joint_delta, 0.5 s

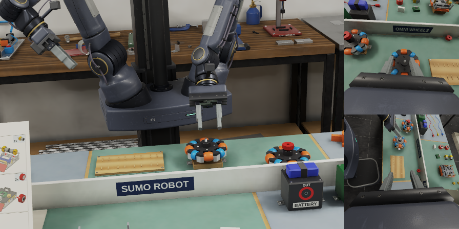R joints -49 0 -82 92 26 83 56, 394 -340 309, 32 60 -73, 95 -17 27, 47. L joints -24 35 2 120 54 -28 123, 511 26 112, 71 -18 -68, -24 -97 0, 45. Torso joints 524. Base. Camera 1892 -384 717, -91 20 -37, 23 97 -5

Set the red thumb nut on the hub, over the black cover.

R659795670396441436236494 L618333463562421613463500 B500500500
